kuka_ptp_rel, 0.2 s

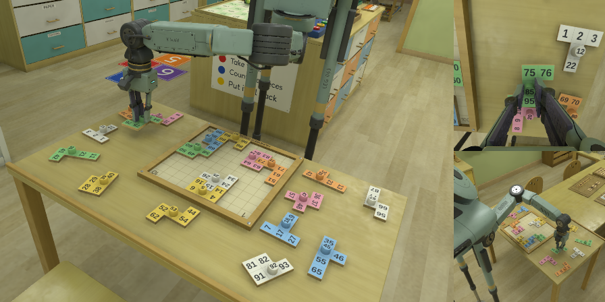R joints -8 106 93 107 75 82 -92, 560 -348 62, 0 0 -100, -10 -100 0, 19. Torso joints 550. Base. Camera 1390 179 603, -79 -24 -56, -34 94 8

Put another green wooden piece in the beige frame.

PTP_REL {A1 -6.32, A2 0.90, A3 -1.77, A4 5.95, A5 -0.56, A6 -0.30, A7 0.68}
GRIP(11.2)
